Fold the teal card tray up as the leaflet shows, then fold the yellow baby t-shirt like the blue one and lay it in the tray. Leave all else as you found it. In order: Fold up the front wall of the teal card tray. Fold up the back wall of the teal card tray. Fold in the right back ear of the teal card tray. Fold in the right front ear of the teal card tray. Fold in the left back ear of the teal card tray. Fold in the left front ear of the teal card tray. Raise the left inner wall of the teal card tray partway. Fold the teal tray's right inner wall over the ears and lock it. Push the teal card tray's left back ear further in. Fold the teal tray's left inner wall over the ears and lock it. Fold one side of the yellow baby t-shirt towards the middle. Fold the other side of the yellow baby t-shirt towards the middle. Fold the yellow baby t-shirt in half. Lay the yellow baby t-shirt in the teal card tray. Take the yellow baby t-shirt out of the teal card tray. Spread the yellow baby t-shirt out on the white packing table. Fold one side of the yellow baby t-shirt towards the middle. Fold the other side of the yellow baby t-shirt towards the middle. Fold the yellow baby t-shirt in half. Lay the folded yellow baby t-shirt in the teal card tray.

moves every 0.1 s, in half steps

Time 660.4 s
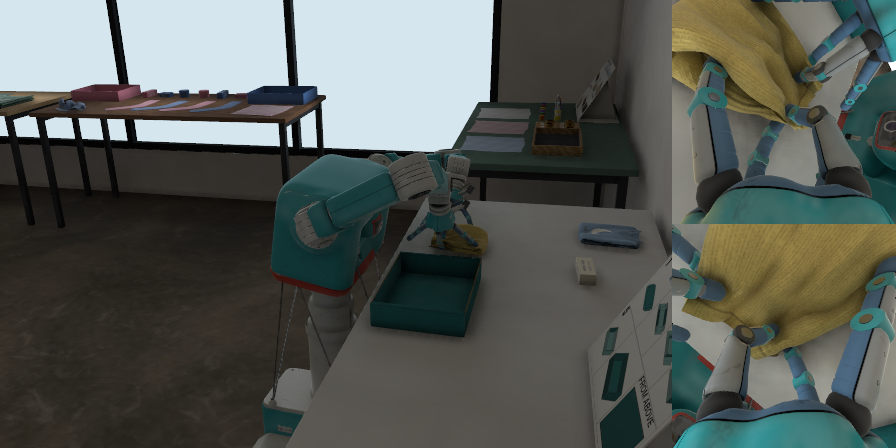C521 R569693704511595529467531411005t500484624i596500608m500503626r404500609e538617625 L576689723475568431476427436002t500509624i575500622m500494622r424500622e593668831

Rt500524486i495500504m500472473r505500504
Rt500526484i493500505m500470470r505500504
R500502500500500500500i495500504m500470472r505500504
Rt500523485i495500504r505500504
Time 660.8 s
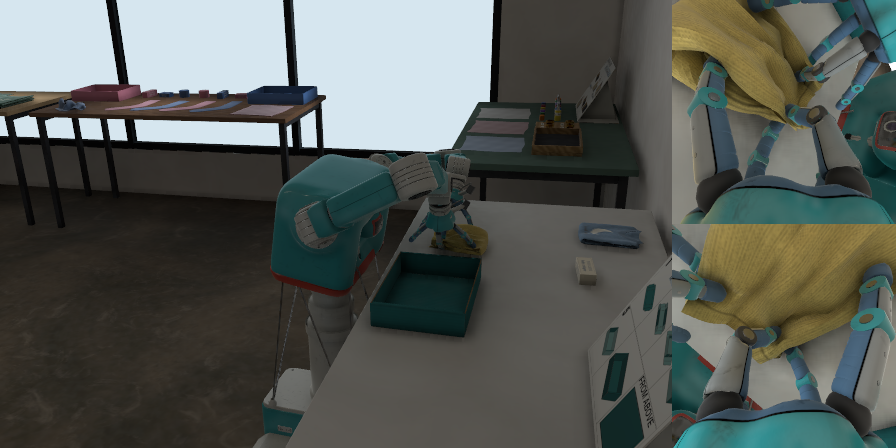C521 R569693704511595529467531411003t500487623i590500613m500504624r410500613e539617625 L576689723475568431476427436002t500509624i575500622m500494622r424500622e593668831

Ri494500504r505500504
R498502499r506500504
Ri494500504r504500502
Ri494500503r502500501
Ri494500503r504500502
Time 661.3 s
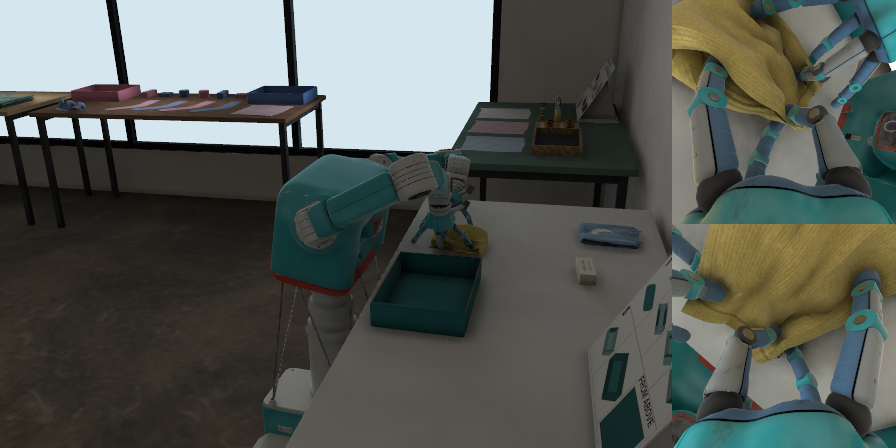C521 R569693704511595529467531411003t500487623i585500617m500504624r416500618e538617625 L576689723475568431476427436002t500509624i575500622m500494622r424500622e593668831

Ri494500503r505500503
Ri494500503
Rr504500502
hold
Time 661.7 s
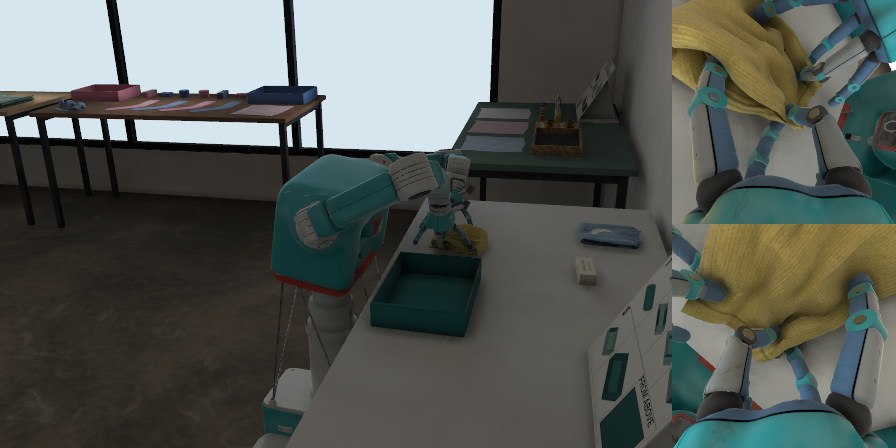C521 R569693704511595529467531411003t500487623i581500619m500504624r421500621e538617625 L576689723475568431476427436002t500509624i575500622m500494622r424500622e593668831

Ri495500503
Rr502500501
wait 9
R500498498510498500500 L500494500500498502500
R501492496520498499500 L500490500501498506500
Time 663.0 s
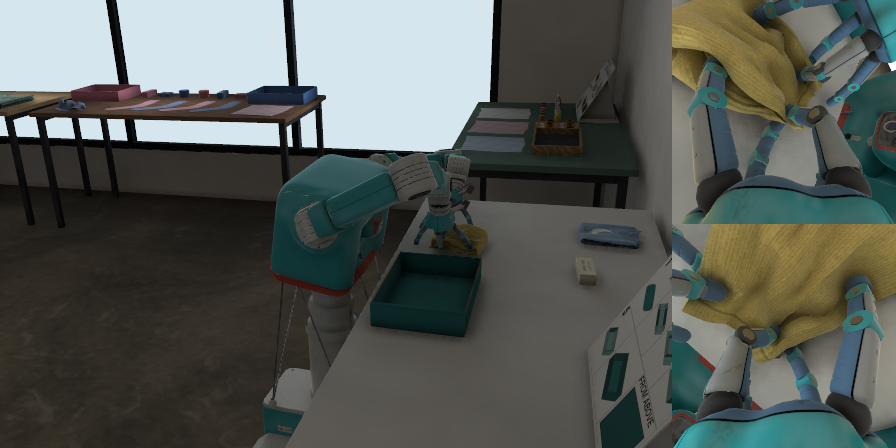C521 R569693704511594532467534412003t500487623i580500620m500504624r424500622e538618623 L576689723475568431477427436002t500509624i575500622m500494622r424500622e593668831

R500488494525498500500 L502490500501498506500
R501484498525498500500 L502490500501496506500
R501484498525500500500 L500490500501496506500
R501484496524500498500 L500488500501498506500
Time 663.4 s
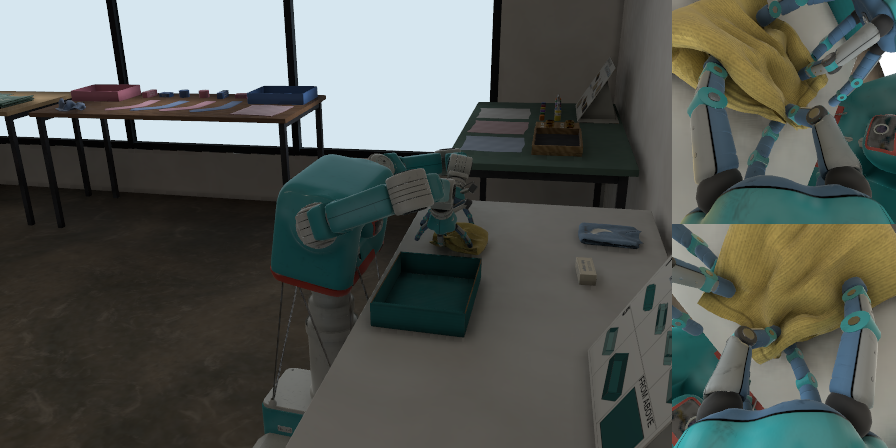C521 R570690703512588546469547418003t500487623i577500621m500503623r424500622e535624614 L577687723473568431482426435002t500509624i575500622m500494622r424500622e593667830

R501484496524498498500m500470473 L500488500501498506500
R501482498524498498500i499500500 L500490500501496506500
R501484498524498498500 L500490500501496506500
R501484498524498498500i499500500 L500490500500496506500
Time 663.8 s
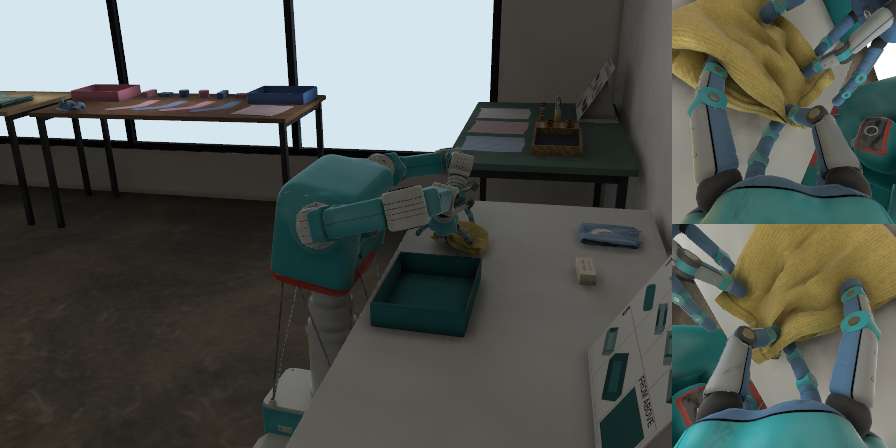C521 R571686703512577563470563429003t500487623i576500622m500503623r424500622e532631606 L577685723471567431487426433002t500509624i575500622m500494622r424500622e594667830

R501484498525498500500 L500490500500496506500
R503484497523500500500 L502488500502498508500
R509480496521502509500 L508480498502498516500
R515476494519502520500 L514476497500498525500
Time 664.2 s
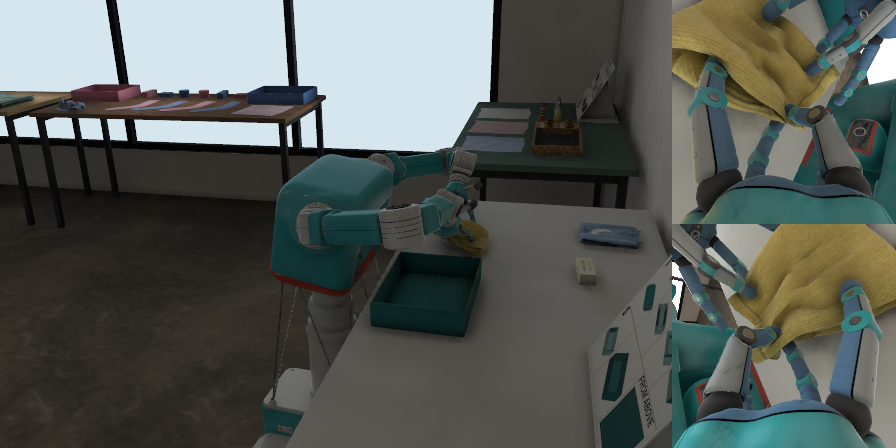C521 R571683702511567574470573439003t500487623i575500622m500503623r424500622e529639600 L577683723469566431492426433002t500509624i575500622m500494622r424500622e594667829

R517474494518502524500 L517474496499498529500
R517474494517502525500m500471474 L517474494497496530500
R515472494517504525500 L517472494497496530500
R516474496518504522500 L515472494497496530500
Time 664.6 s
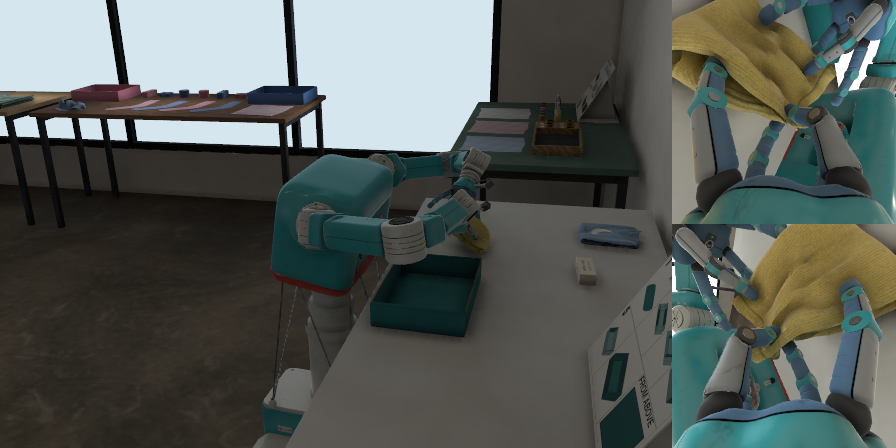C521 R575678701501557582456574449003t500487624i575500622m500503623r424500622e530647599 L581678722457557430510426434002t500509624i575500622m500494622r424500622e595670827

R515474494518506522500 L515474494499494529500
R513474495518506524500 L513474495499494529500
R513472495518506522500 L513472495497494530500
R511476495516506521500 L511474495497494528500
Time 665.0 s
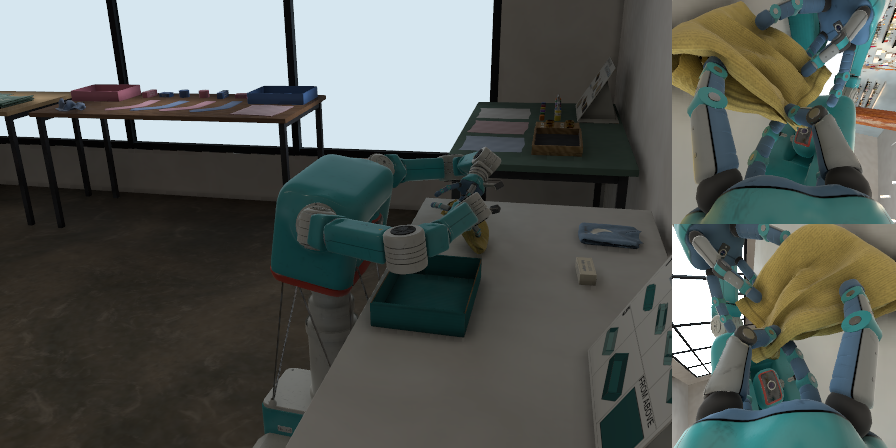C521 R579672700495544590440570463002t500487624i575500622m500502623r424500622e531652599 L585671720448544427531430436002t500509624i575500622m500494622r424500622e595672825

R505484497510504514500 L505484497498496517500
R500494500503502505500
hold
hold
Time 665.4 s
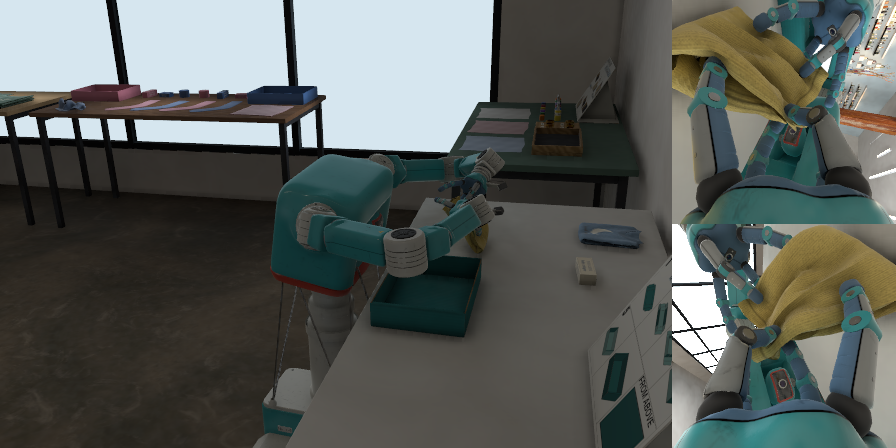C521 R580670699494539592435568467002t500486624i575500622m500502622r424500622e531653599 L585670720446539426537432437001t500509624i575500622m500494622r424500622e596673825

hold
R503486497508504508500e498498499 L506486499499496511500
R511476495515508519500e497508497 L511476495498490523500
R515472492518512522500e497512497 L513472495497488530500
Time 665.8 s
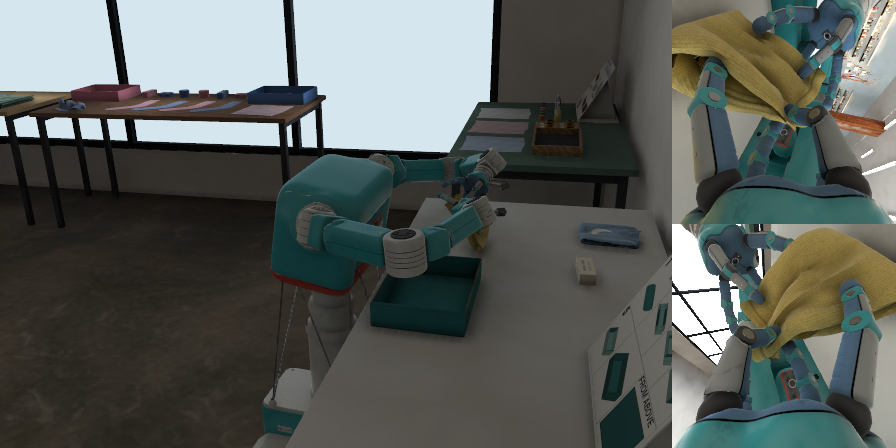C521 R581667698495532594428564474002t500486624i575500622m500502622r424500622e531654599 L587667719445532423547436440001t500509624i575500622m500494622r424500622e595674825

R513474493518512524500e494518493 L513474495497488530500
R511472493518514524500m500471475 L513472495497488530500
R511472495518514522500 L511472493497486530500
R511472493518514522500 L511472493499484527500
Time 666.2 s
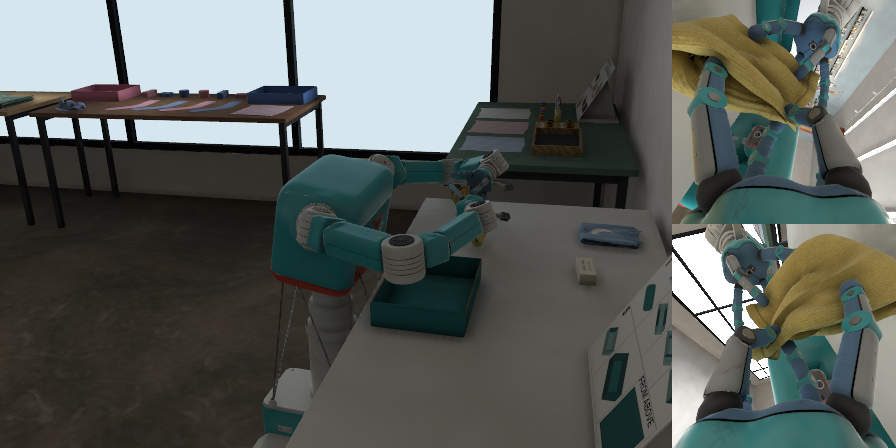C521 R584661697500519598416553490002t500486624i575500622m500502622r424500622e530657597 L590661717447518417566447447001t500509624i575500622m500495621r424500622e595676825

R509472494518516522500 L509472494499486527500
R506474492516516521500 L507472494498486525500
R504474493513514519500 L504474493500486525500
R502474493511512518500 L502474493501486522500
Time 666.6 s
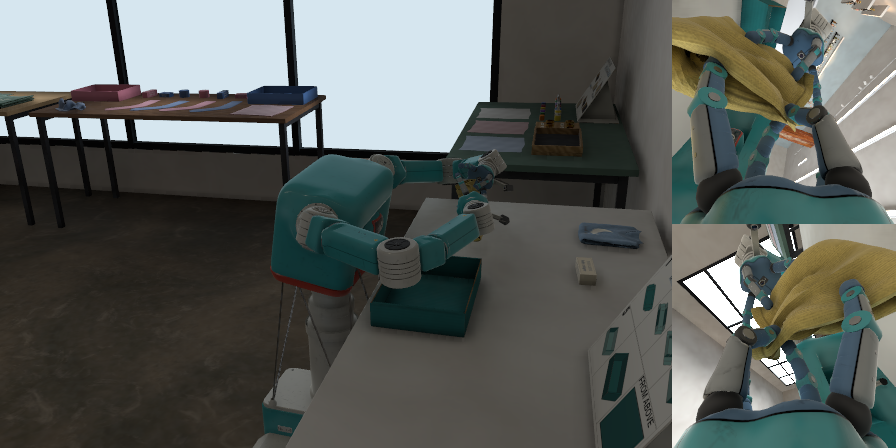C521 R586655695508509599408539504002t500486624i575500622m500502622r424500622e527658595 L592655716454509412580461454001t500509624i575500622m500495621r424500622e594676827

R500474494510512516500 L499476494501488518500
R496476491510510514500 L496476491500490516500
R491478488508508515500 L493478487502492516500
R494486491504506509500 L494484491500496510500
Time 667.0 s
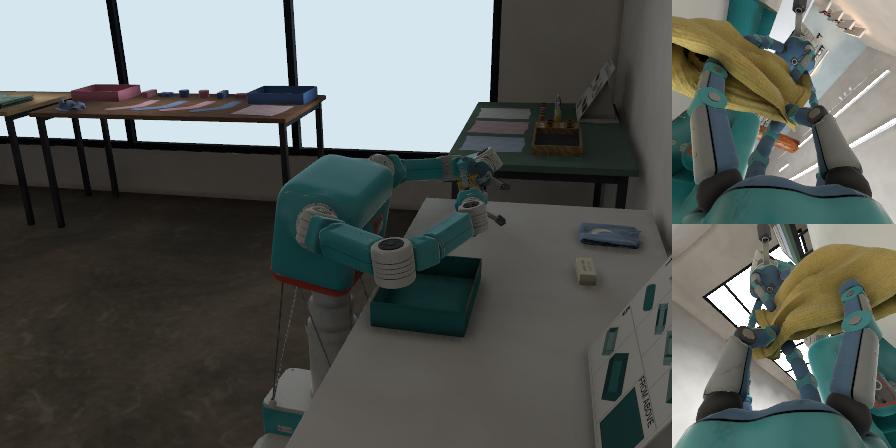C521 R586651693515504599405528513002t500486624i575500622m500502622r424500622e524657593 L592651714459504409587471460001t500509624i575500622m500495621r424500622e594673828

hold
hold
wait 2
L498498500
R497494497 L498496499500498500500
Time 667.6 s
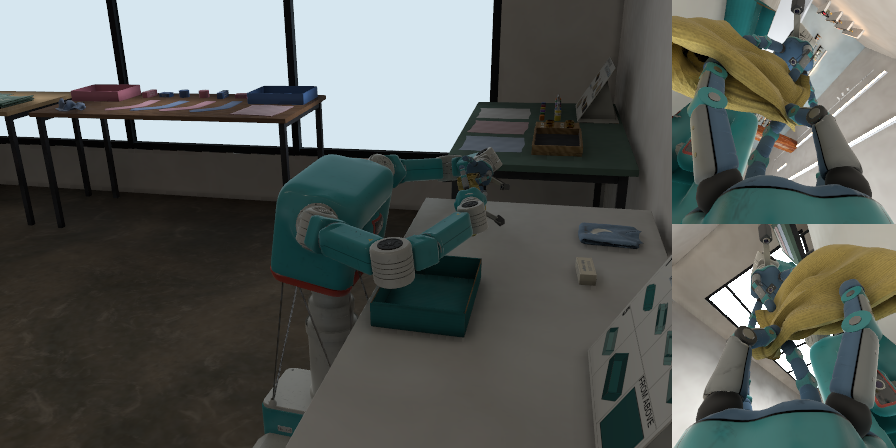C521 R586651693515504599405528513002t500486624i575500622m500502622r424500622e523656593 L592651714459503409587472460001t500509624i575500622m500495621r424500622e594673828

R492486484501504506500 L493488487501494506500
R484478469505508511500 L485478475503492512500
R480474462507510513500 L480474468503492514500
R480476460505508511500 L482476468503492512500
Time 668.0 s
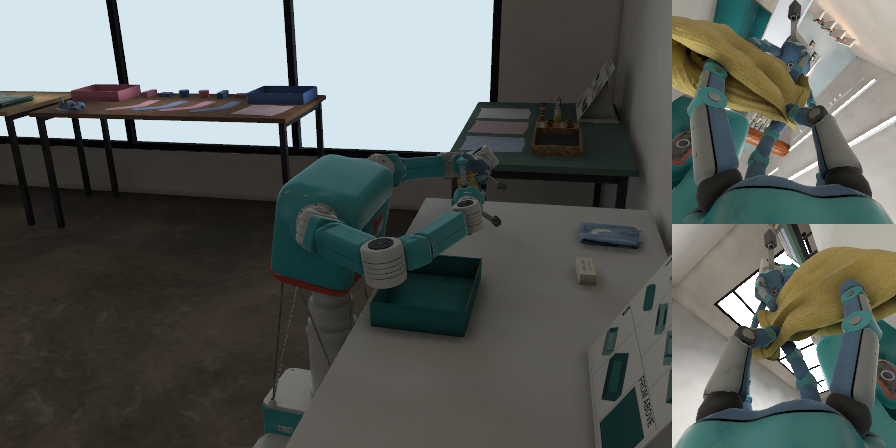C521 R583647687520502598404522519002t500486624i575500622m500502622r424500622e517655589 L589647709463502407591479464001t500509624i575500622m500495621r424500622e596669826

R478478460504506509500 L482478468500492510500
R478478460504506509500 L479480466500494510500
R475482459504504509500 L477482465502496508500
R477484456504504507500 L479484464502496508500
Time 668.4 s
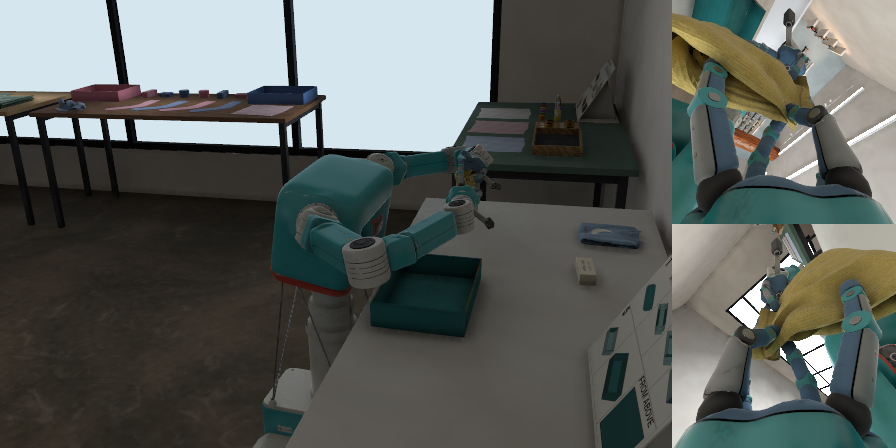C521 R579644678524501597404514523002t500486624i575500622m500502622r424500622e507652585 L586644701467500406593485468001t500509624i575500622m500495621r424500622e598662821

R475486457502504508500 L476486463502494508500
R473488457502504508500 L474490461502496508500t500476483m500526479
R472490455502502508500e448484490 L474490461502496508500
R472492453502502508500e446484491 L473490459504496507500
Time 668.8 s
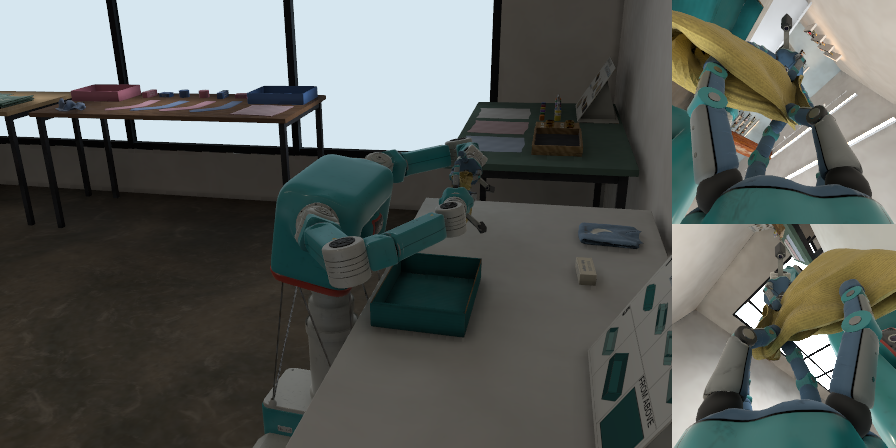C521 R574642668526500596404508526002t500486624i575500622m500502622r424500622e496650582 L581642693470500405595492470001t500509624i575500622m500496621r424500622e601654815

R469490452502502508500e445482493 L471490458503496505500
R467492453503502505500 L468492456501498506500
R467494453503502505500 L468494456501498506500
R468494454501500506500 L471496458501498506500
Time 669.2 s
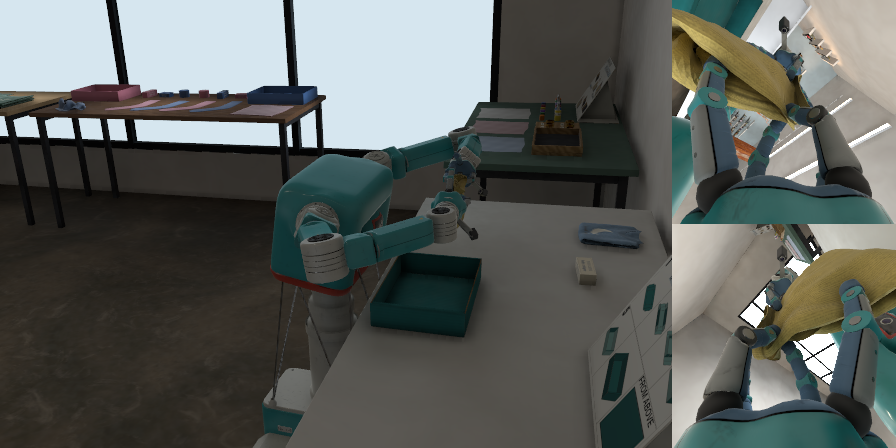C521 R567641658528500596404503528002t500486624i575500622m500502622r424500622e485646581 L575640683472500404596497472001t500510624i575500622m500496621r424500622e602643805

R479494472 L479496474
R492496492
hold
R498498500
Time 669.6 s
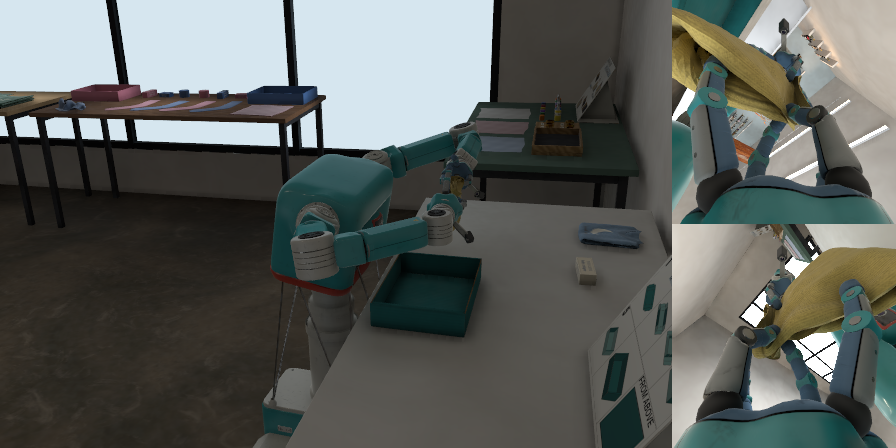C521 R565640654528500596404502528002t500486624i575500622m500502622r424500622e481645581 L572640680472500404596498472001t500510624i575500622m500496621r424500622e602640802

hold
hold
L498496500
L498494500
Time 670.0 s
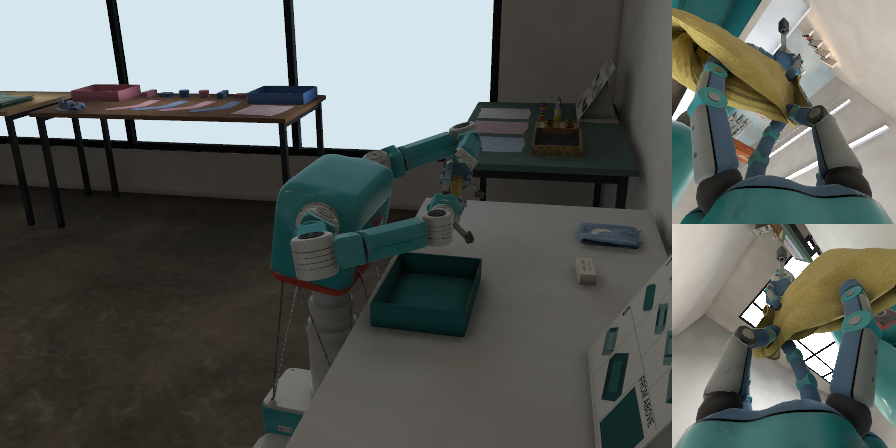C521 R565640654528500596404502528002t500486624i575500622m500502622r424500622e481645581 L572640680472500404596498472001t500510624i575500622m500496621r424500622e602639802

hold
hold
hold
R475496473 L475498475
R454496448500502502500 L454498448
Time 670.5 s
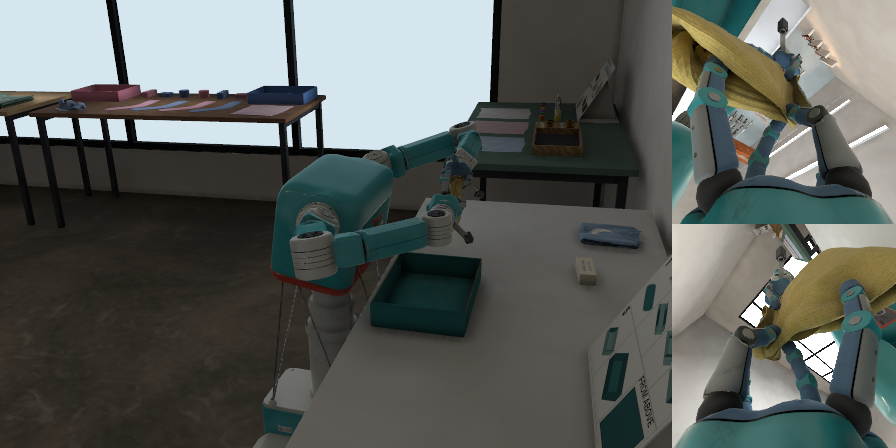C521 R563640652528500596404502528002t500486624i575500622m500502622r424500622e478645581 L571640678472499404596498472001t500510624i575500622m500496621r424500622e602637799

R443496436 L443498436
R447498443 L449498443
R454498448 L454498448500498502500
R454498448 L452498450
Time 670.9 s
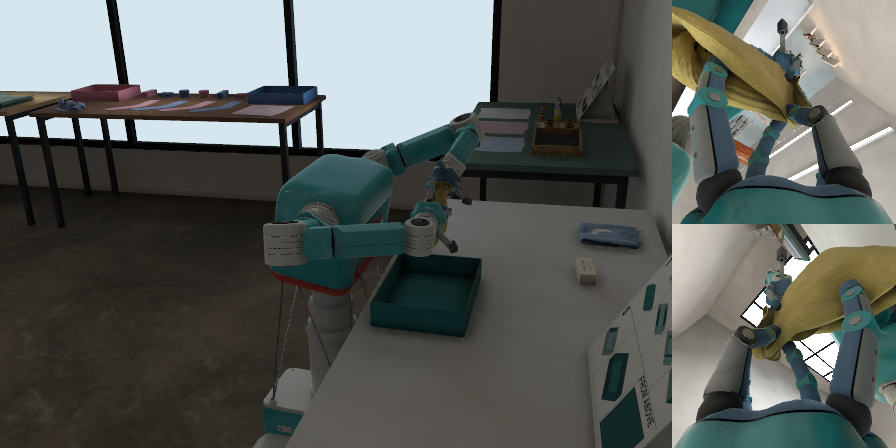C521 R552640639529500596404501529002t500486624i575500622m500502622r424500622e464638584 L560640665472499404596499472001t500510624i575500622m500496621r424500622e600628783

R455496453500500502500 L455498453
R459496459500502502500 L461496458502498500500
R464498462 L464498462502498501500
R465498466500500502500 L465498466500498502500
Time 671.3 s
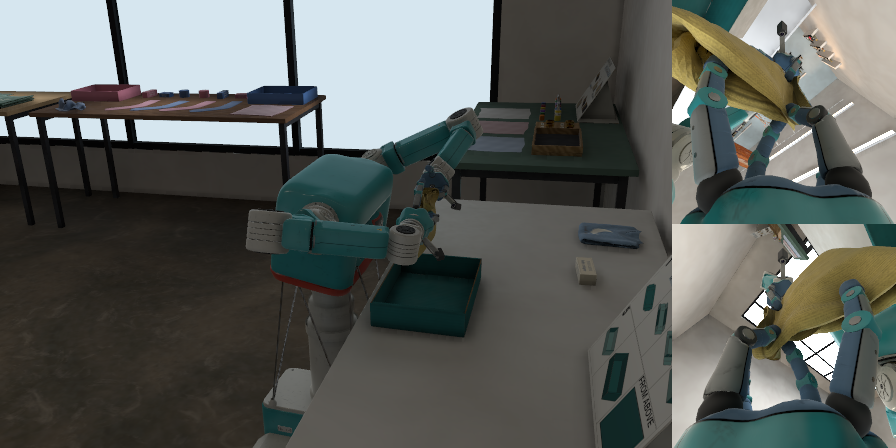C521 R543640630530500595405501530002t500486624i575500622m500502622r424500622e456633589 L551640655473500404596499473001t500510624i575500622m500496621r424500622e595622770

R468500471500502502500 L467502469500498502500
R468504473500502502500 L468504473500496502500e475482459
R468508473500502502500 L469508475500496502500e473482459
R471512476501504504500 L471512476500494502500e476488461
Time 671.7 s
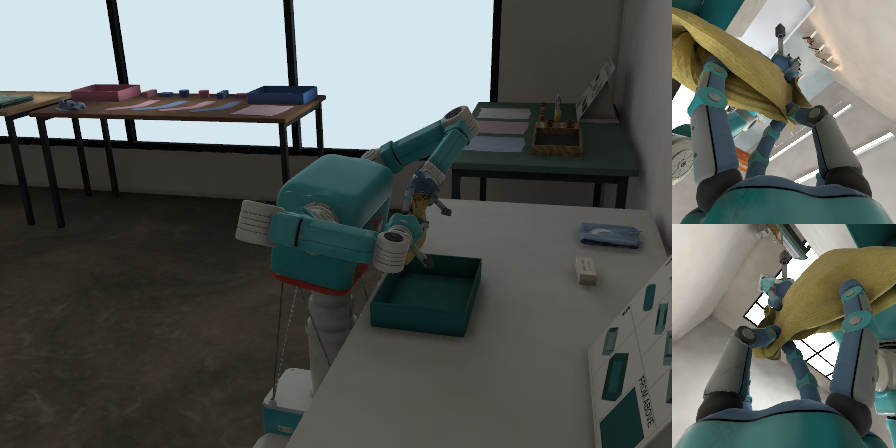C521 R537642623531500595405499531002t500486624i575500622m500502622r424500622e451629592 L544641648475500403597501475000t500510624i575500622m500496621r424500622e590619761

R477516483501506504500 L477516481501494504500e482494468
R483518490501506504500 L483518490501494504500e487500474
R491522496501508506500 L493522496501492506500
R496528501502510508500 L496528499503488505500
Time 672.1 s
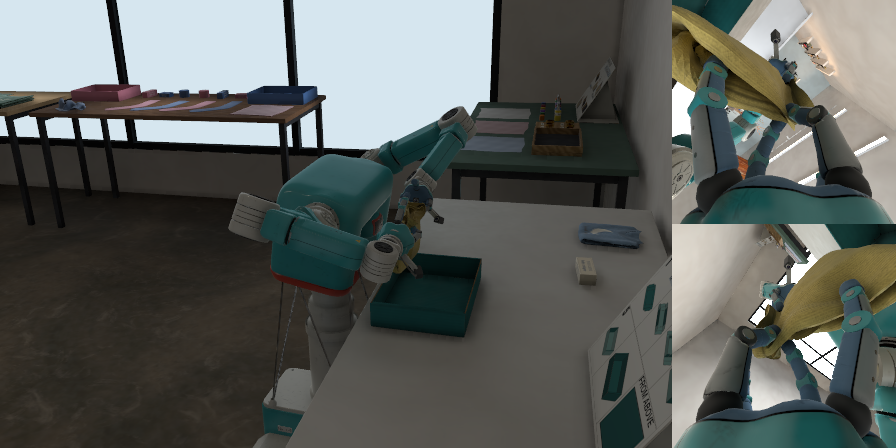C521 R534646620536500593407496536002t500486624i575500622m500502622r424500622e449627595 L541646645480500402598504480001t500510624i575500622m500496621r424500622e587619755

R499532502502514508500e487498507 L498532500504484507500
R497532503500516510500 L496532501504484509500
R497530503501518512500 L496532501505484511500
R499526502501518514500 L498526500505482513500
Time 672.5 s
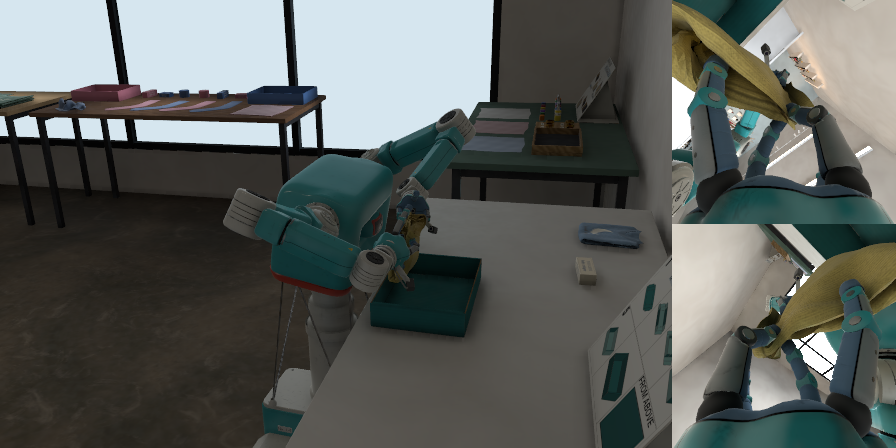C521 R534653621545502589411489545002t500486624i575500622m500502622r424500622e446625597 L541652645490502401599510490000t500510624i575500622m500496620r424500622e585619750

R500520500502516516500 L500520498507482513500
R502514500500514516500 L501514498508484515500e483492484
R508510498501516518500 L508508498508486516500
R512508499501516520500 L512508497509486518500
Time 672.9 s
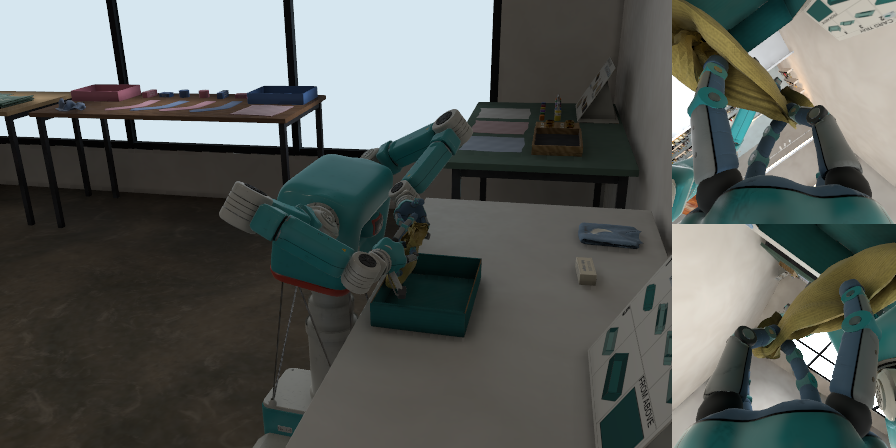C521 R535657620554507584419479555002t500486624i575500622m500502622r424500622e444623600 L542657645501507400598521503000t500510624i575500622m500496620r424500622e582619747

R516506498501514522500 L515506494511486520500
R519506495502514524500 L519506493512486522500
R521506495502514524500 L521504493512486522500
R521504495501514522500 L521504493511486520500
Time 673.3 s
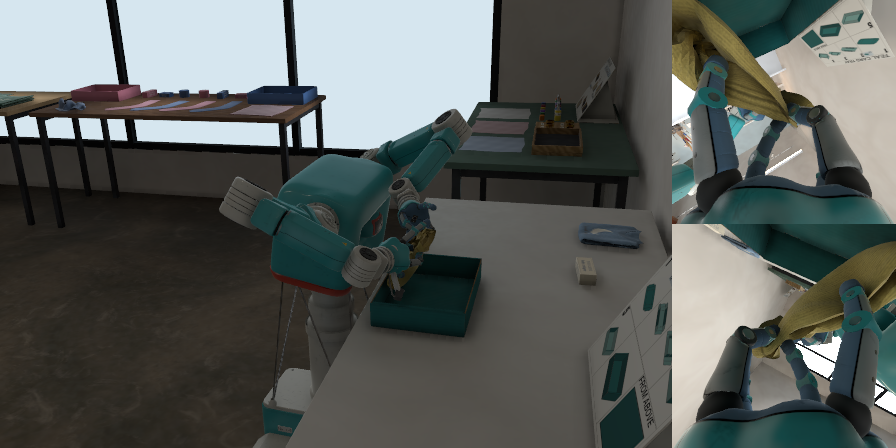C521 R539660619562517577432463563002t500486624i575500622m500502622r424500622e444621601 L546660643511517402591537516000t500510624i575500622m500496620r424500622e581618746

R514502497500508515500 L514500497507492513500
L504498499
hold
hold
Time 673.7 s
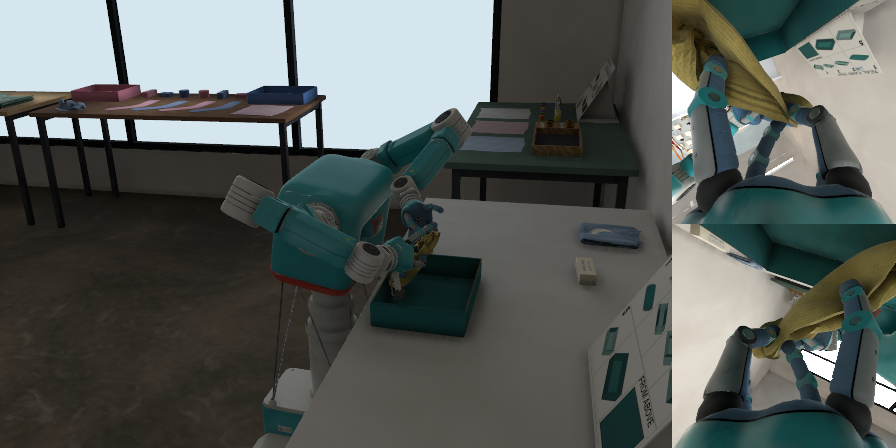C521 R541660619563521575436459565002t500486624i575500622m500502622r424500622e445620601 L548660643513521403589541521000t500510624i575500622m500496620r424500622e581618746

hold
hold
hold
hold
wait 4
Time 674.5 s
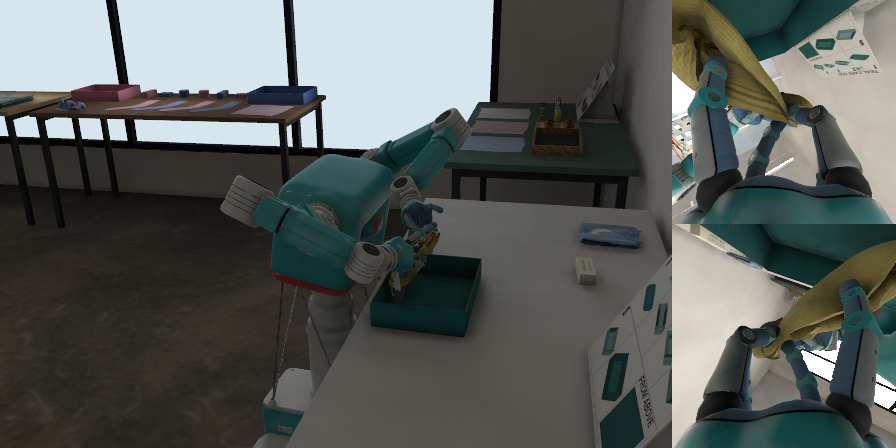C521 R541660619563521575436459565002t500486624i575500622m500502622r424500622e445620601 L548660643513521403589541521000t500510624i575500622m500496620r424500622e581618746

R510500498500506510500 L508502498506494509500e492490500
R519504495501512522500 L517504494513488517500
R521506493501514527500 L521504493514488521500
R519508493498512525500 L521506493514488521500
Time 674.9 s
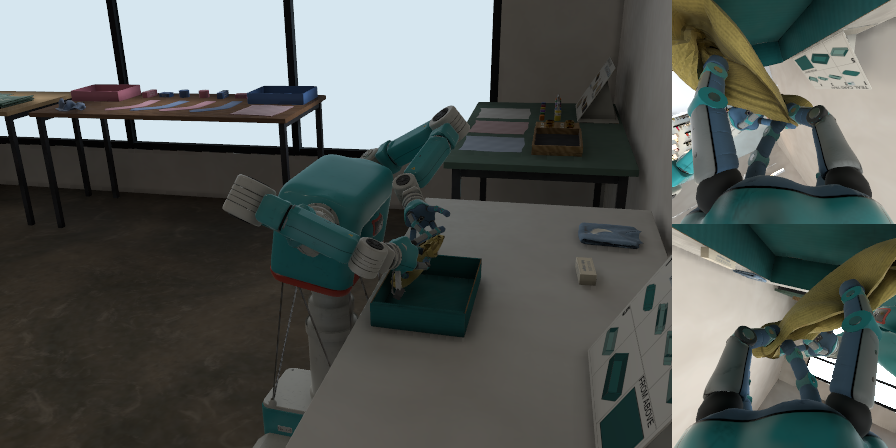C521 R545662618565529571447451569002t500486624i575500622m500502622r424500622e446619601 L551661642516529406582549529000t500510624i575500622m500496620r424500622e580616746

R517510496496512526500 L519510495516488521500
R516510496496512526500 L516510496517488518500
R516510496496512526500 L516512496517488518500
R516512496496512526500 L515514494517490520500
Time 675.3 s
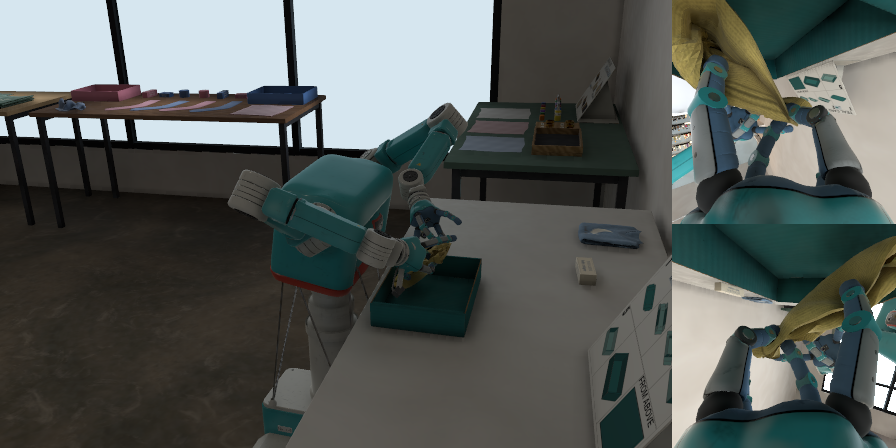C521 R549665617563543564463444574002t500486624i575500622m500502622r424500622e449617601 L555665640519542411571556542000t500510624i575500622m500497620r424500622e577614746

R516514496496510526500 L515514494517490520500e480482495
R516514496496510526500 L516514496519490520500
R513514495496510526500 L514514497519490518500
R513514495496508526500 L514514497517492518500
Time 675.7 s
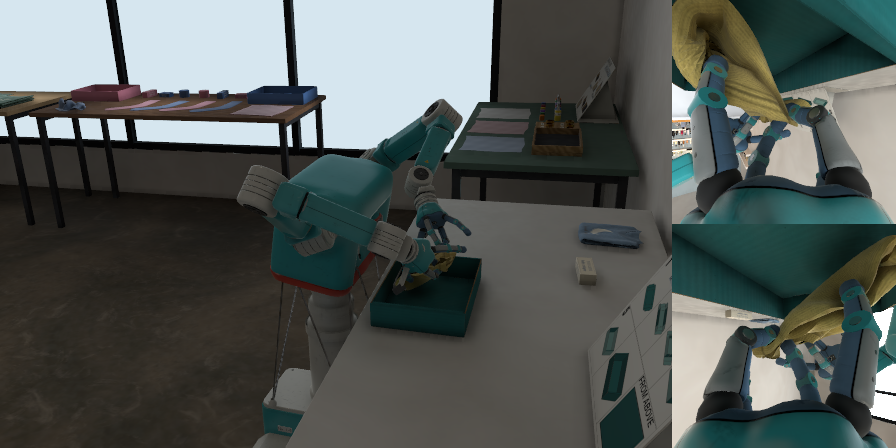C521 R552669616558556559479440578002t500486624i575500622m500501622r424500622e455614601 L559669639518556419559559555000t500510624i575500622m500497620r424500622e573610744

R512514497496506524500 L514514497517494518500
R510514498496506524500 L512514497517494518500
R510514498495506522500 L510514498515494517500
R510514498495506522500e532494498 L508514498515494517500
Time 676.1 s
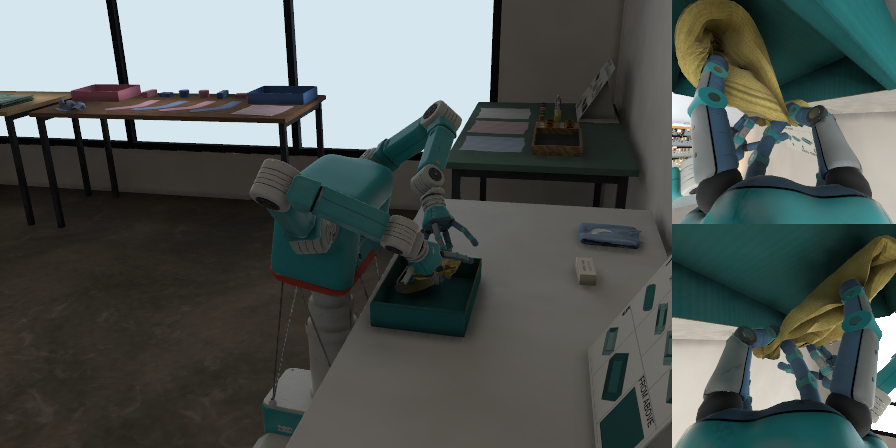C521 R555673615550567555493440580002t500486624i575500622m500501622r424500622e462611601 L561672638513567427549560564000t500510624i575500622m500497620r424500622e573612743

R510514498497504521500e529502493 L508514498515496517500
R507512496497504521500e529504493 L506514499515498517500
R505512497497504521500e528502495 L506514499514498515500m500524481
R505512497497502519500e528500497 L506512499512498516500
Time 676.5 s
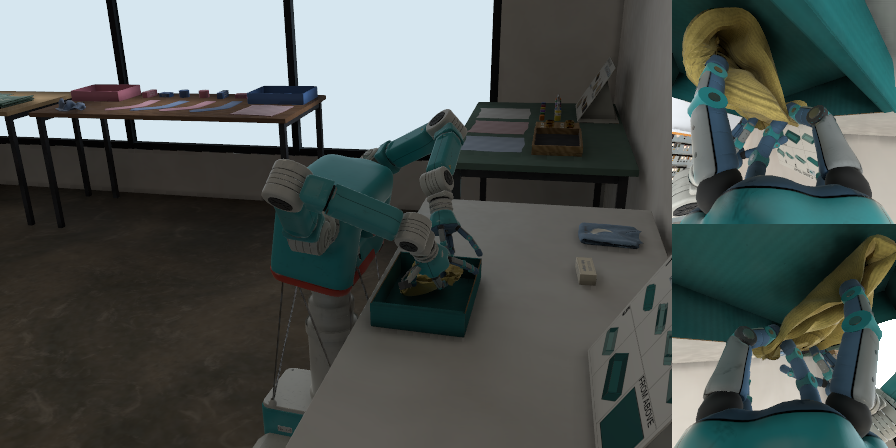C521 R557677615540576552505442581002t500486624i575500622m500501622r424500622e468612600 L563676638506576435540558571000t500510625i575500622m500497620r424500622e577618741

R503512497498502517500e531500499 L506512499512498516500
R503512497498502517500e529498501 L506512500510498514500
R501506498 L502506501506498509500
hold
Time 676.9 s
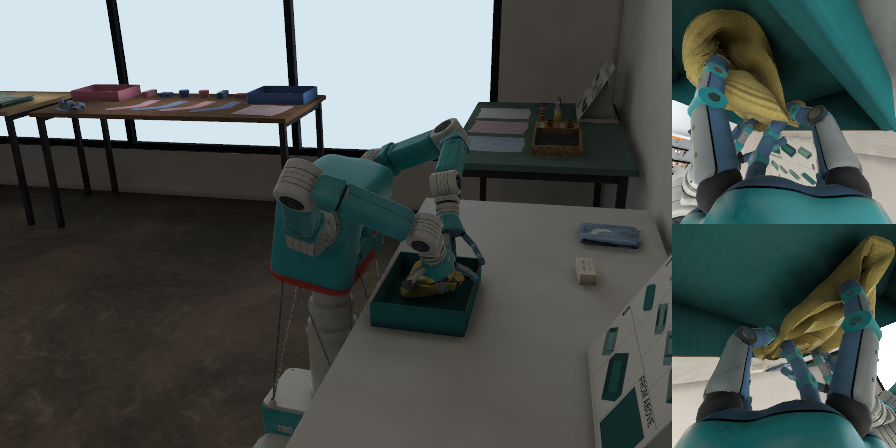C521 R558680615531580551512444582002t500486624i575500622m500501622r424500622e474612600 L564679637498580440533557575000t500510625i575500622m500497620r424500622e579624739

R498496499500500500500
hold
hold
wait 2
Rt500523486m500474479 Lt500477484m500522483
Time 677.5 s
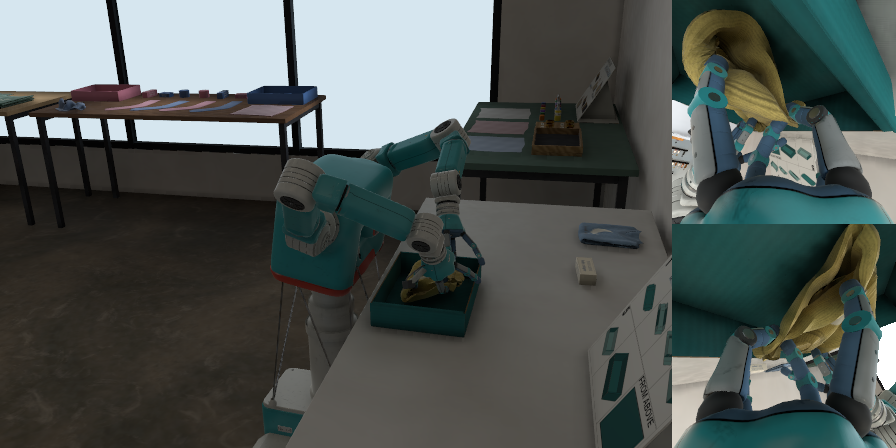C521 R558680615531580551512444582002t500486624i575500622m500501622r424500622e474612600 L564679637498580440533557575000t500510625i575500622m500497620r424500622e579624739

Rt500518490m500480486 L499498502t500482489m500516490r501500500e506510500
Rt500514492m500485490 Lt500485491m500512493e516528498
Rt500512494m500488493 Lt500487493m500509496e521536501
Rt500510495m500491495 L498496500t500490495m500506498e520542499
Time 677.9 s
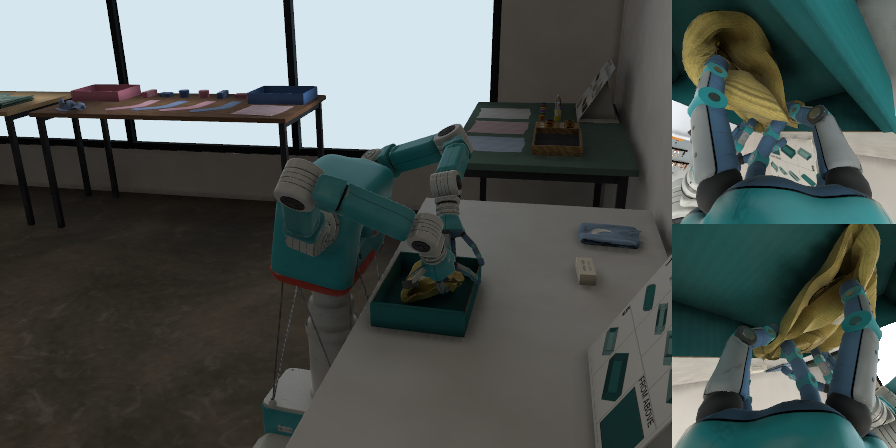C521 R558680615531580551512444582003t500485624i575500622m500502622r424500622e474612600 L564679637498580441533557576001t500511625i575500622m500496620r426500622e582629739

Rt500509496i501500500m500493496 L498496500t500491495i501500500m500504498r499500500e514532499
R498498499t500508496i503500499m500493496r499500499e497506497 Li502500499m500504498r497500499e506514499
R498500499498500500500i504500498m500494496r497500498e496510493 L500498500501500498500t500492496i504500498m500504498r495500498
Rt500507497i505500497m500494497r495500497e496510493 Lt500493496i505500497m500504498r495500497
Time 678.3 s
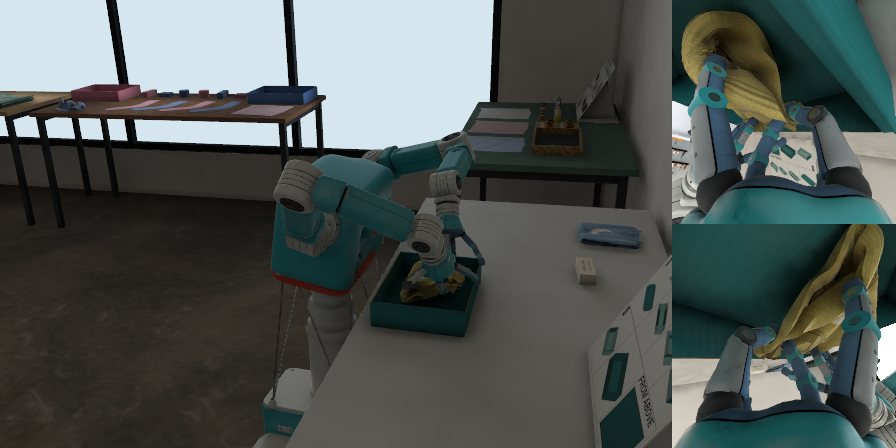C521 R558680614531581550513444582004t500486624i577500621m500503623r423500621e474613599 L564680637499581441533556576003t500510624i577500621m500494622r423500621e584633739

R500498498498502500500i505500497r494500497 Lt500494497i506500497r494500497
R500498498498502500500t500506497i505500497m500494497r494500497 L498498500502500500500i506500497m500504499r495500497
R498496499498500500500i505500498r495500497 Li505500497r495500497
R498498499498500500500i504500498r496500498 L498496500502500500500i504500498m500504498e500510494
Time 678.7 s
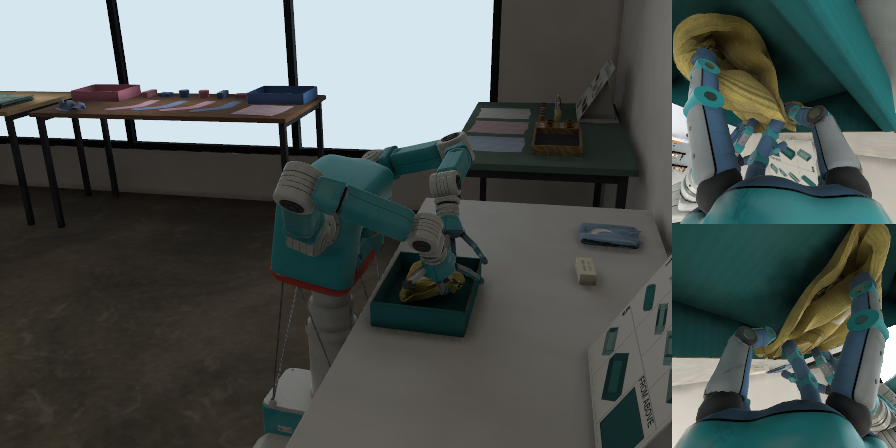C521 R558680614531581549513445582005t500486624i582500618m500504624r417500618e474613599 L564680637499581442534555576003t500510624i583500618m500493623r417500618e583633738

R497498497498500500500i503500498m500494497r497500498 L500496502502498500500i503500498r497500498e503514495
R499498496498500500500 Le504512499
R497496495496500501500i502500499r499500499 L499498502502500500500i502500498r498500499
R497496495i502500499 L499498504
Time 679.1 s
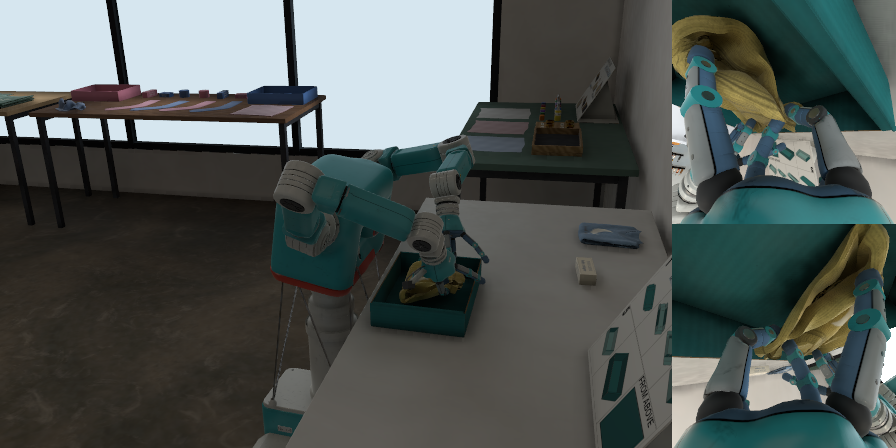C521 R557680613530582548514446583005t500486624i586500616m500504624r414500616e474612600 L565680637500582443533554577004t500509624i585500617m500492623r414500616e584635738

R497496495r499500499 L500496506504500499500m500505498
R496498493498502500500 L502496508r499500499
R496498493496502501500t500505498 L502496508501500498500
R498496492 L502498508501498498500
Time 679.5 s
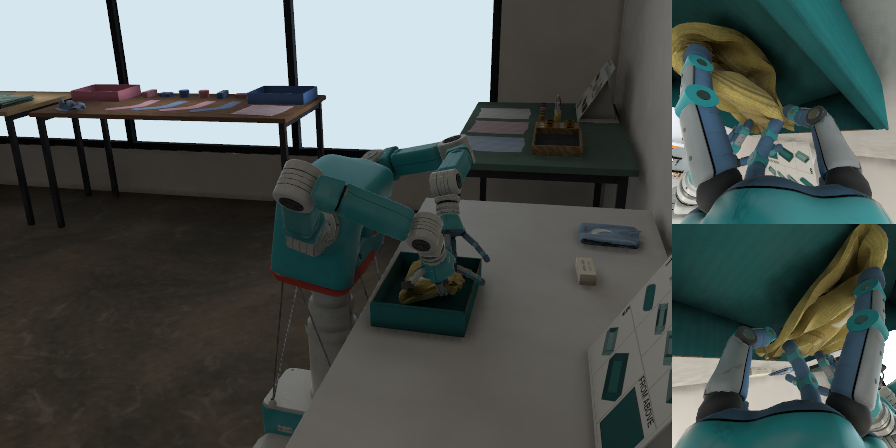C521 R557680612530583547515448584005t500487624i587500615m500505624r413500615e474612600 L565680638500583444533552578003t500508623i587500616m500491624r413500615e584635738

R498496490496500501500r499500500 L500496508504498499500
R496496491 L500496510
R496496491496500501500 L503496512504500499500
R496496493496500501500 L502498510t500498499i501500500
